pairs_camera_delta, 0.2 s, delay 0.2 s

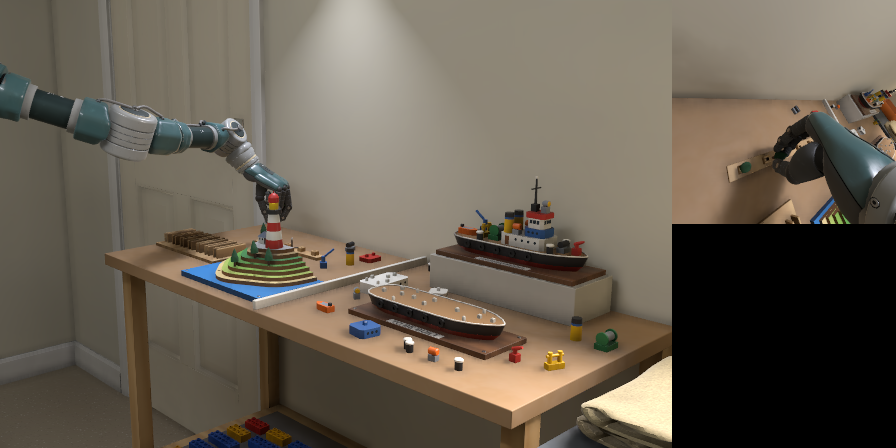R -150 -16 1968, 1 97 23, 100 0 -4, 7, tips 15 33 125, 24 55 125, 7 56 126, -10 40 58, -21 40 53. Base. Camera 1279, 0 -98 -21

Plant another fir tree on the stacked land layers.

position x=-34 y=-24 z=-80 rotation rx=+0.1 ry=+5.7 rz=+1.2 grip=-7 thumb thumb_x=+0 thumb_y=+14 thumb_z=-5 index index_x=-2 index_y=-6 index_z=-3 middle middle_x=-1 middle_y=-8 middle_z=-4 ring ring_x=+0 ring_y=+1 ring_z=-2 little little_x=+0 little_y=+1 little_z=-1 | base forward=+0 left=+0 turn_left=+0.0
